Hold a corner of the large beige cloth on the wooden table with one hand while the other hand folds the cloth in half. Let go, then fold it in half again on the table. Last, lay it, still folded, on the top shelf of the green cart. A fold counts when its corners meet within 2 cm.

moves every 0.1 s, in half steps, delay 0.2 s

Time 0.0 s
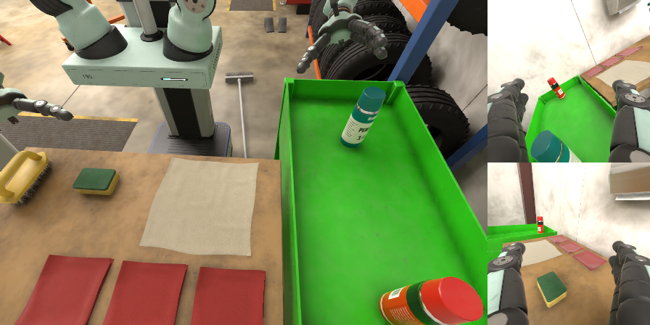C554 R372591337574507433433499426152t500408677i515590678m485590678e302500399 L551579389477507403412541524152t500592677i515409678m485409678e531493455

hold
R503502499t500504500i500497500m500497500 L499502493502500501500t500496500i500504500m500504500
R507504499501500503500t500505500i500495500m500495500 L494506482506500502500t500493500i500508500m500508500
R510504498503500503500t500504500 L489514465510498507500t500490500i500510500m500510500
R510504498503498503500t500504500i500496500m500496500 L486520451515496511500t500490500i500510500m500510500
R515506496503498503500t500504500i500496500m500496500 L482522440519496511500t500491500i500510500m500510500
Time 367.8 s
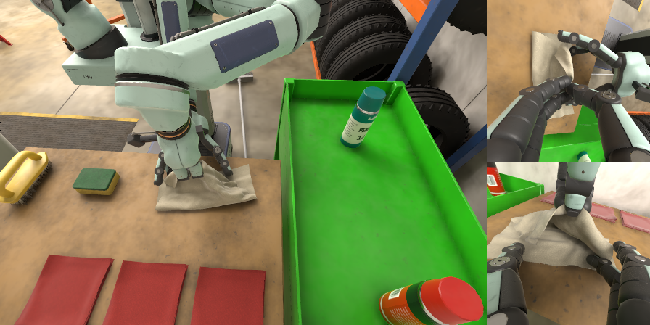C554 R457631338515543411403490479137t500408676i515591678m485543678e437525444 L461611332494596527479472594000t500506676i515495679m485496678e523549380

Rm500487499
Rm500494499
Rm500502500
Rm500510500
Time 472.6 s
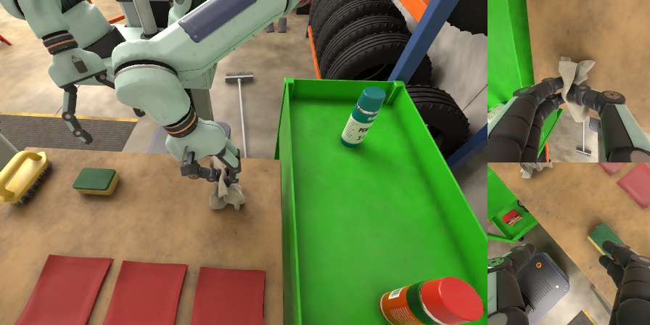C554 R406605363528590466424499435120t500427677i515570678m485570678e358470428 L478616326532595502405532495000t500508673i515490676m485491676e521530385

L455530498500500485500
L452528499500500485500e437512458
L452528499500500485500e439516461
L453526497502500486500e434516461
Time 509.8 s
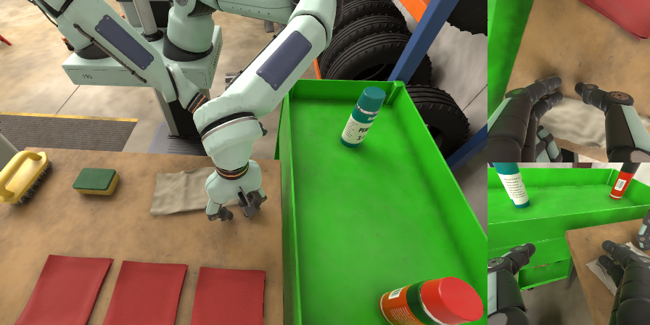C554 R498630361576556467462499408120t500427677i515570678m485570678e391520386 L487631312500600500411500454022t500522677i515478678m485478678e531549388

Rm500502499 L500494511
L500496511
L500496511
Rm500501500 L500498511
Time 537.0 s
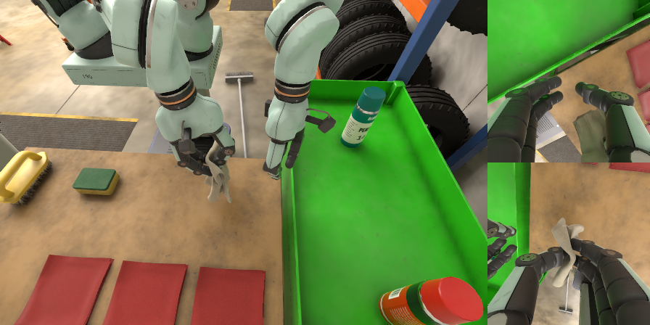C554 R474603327517599501402517495000t500491677i515508678m485508678e412526399 L513609329499599486452487413022t500523677i515478678m485478678e544525420

hold
hold
hold
hold
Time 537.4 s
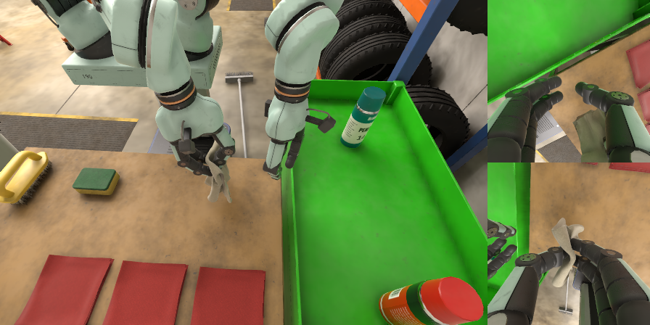C554 R474603327517599501402517495000t500491677i515508678m485508678e412526399 L513609329499599486452487413022t500523677i515478678m485478678e544525420

hold
hold
hold
hold
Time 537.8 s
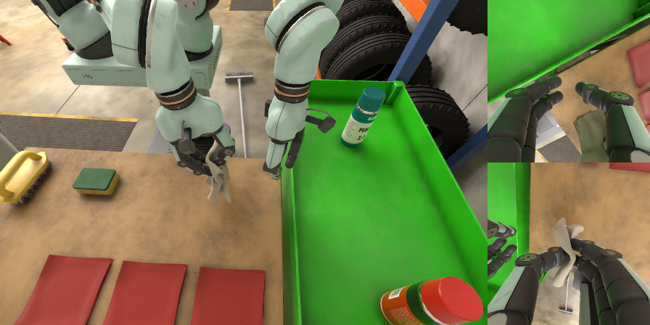C554 R474603327517599501402517495000t500491677i515508678m485508678e412526399 L513609329499599486452487413022t500523677i515478678m485478678e544525420

hold
hold
hold
hold
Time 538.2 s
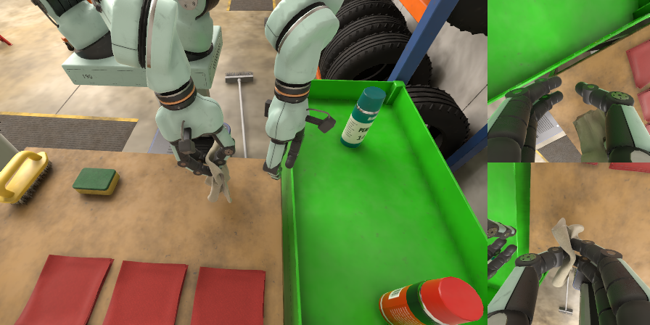C554 R474603327517599501402517495000t500491677i515508678m485508678e412526399 L513609329499599486452487413022t500523677i515478678m485478678e544525420

hold
hold
hold
hold
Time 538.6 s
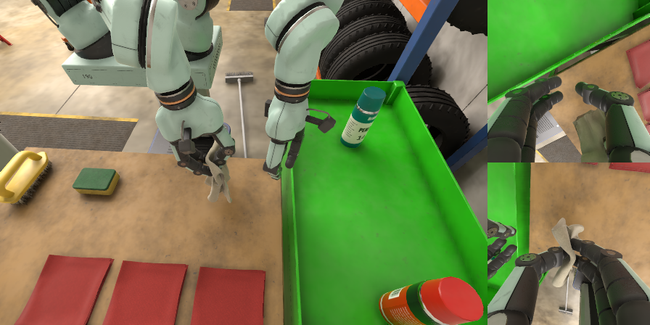C554 R474603327517599501402517495000t500491677i515508678m485508678e412526399 L513609329499599486452487413022t500523677i515478678m485478678e544525420

hold
hold
hold
hold
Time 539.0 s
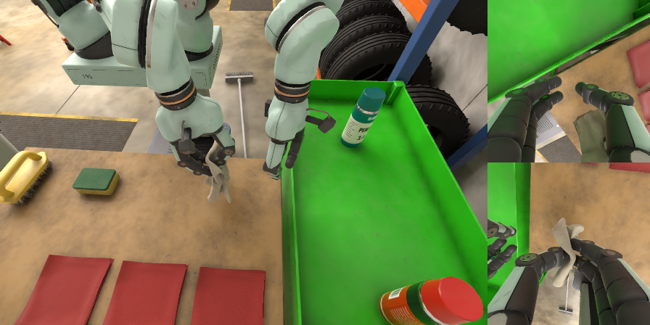C554 R474603327517599501402517495000t500491677i515508678m485508678e412526399 L513609329499599486452487413022t500523677i515478678m485478678e544525420

hold
hold
hold
hold
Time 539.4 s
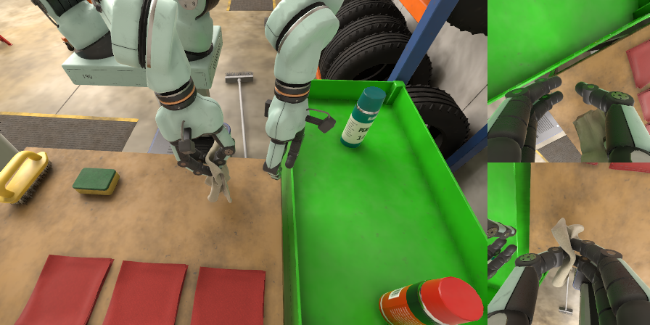C554 R474603327517599501402517495000t500491677i515508678m485508678e412526399 L513609329499599486452487413022t500523677i515478678m485478678e544525420

hold
hold
hold
hold
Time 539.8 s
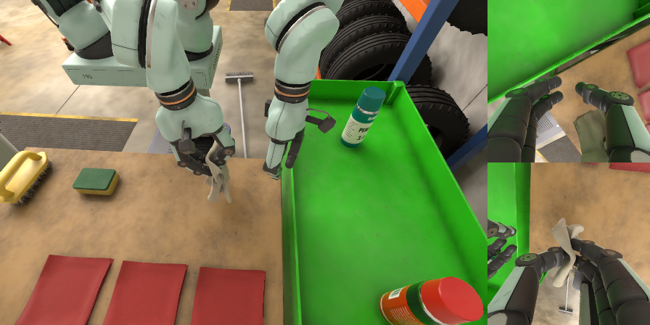C554 R474603327517599501402517495000t500491677i515508678m485508678e412526399 L513609329499599486452487413022t500523677i515478678m485478678e544525420

hold
hold
hold
hold
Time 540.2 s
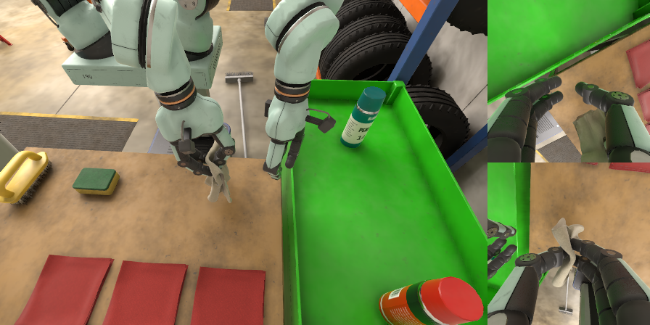C554 R474603327517599501402517495000t500491677i515508678m485508678e412526399 L513609329499599486452487413022t500523677i515478678m485478678e544525420

hold
hold
hold
hold
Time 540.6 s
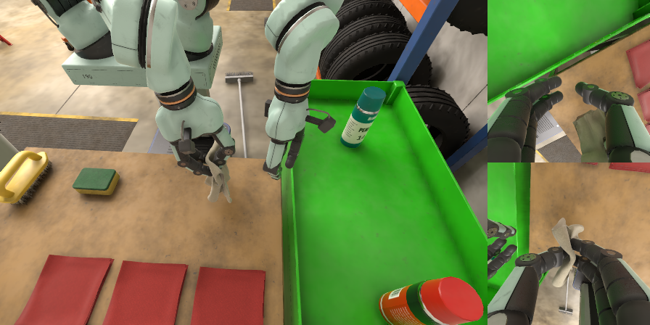C554 R474603327517599501402517495000t500491677i515508678m485508678e412526399 L513609329499599486452487413022t500523677i515478678m485478678e544525420

hold
hold
hold
hold
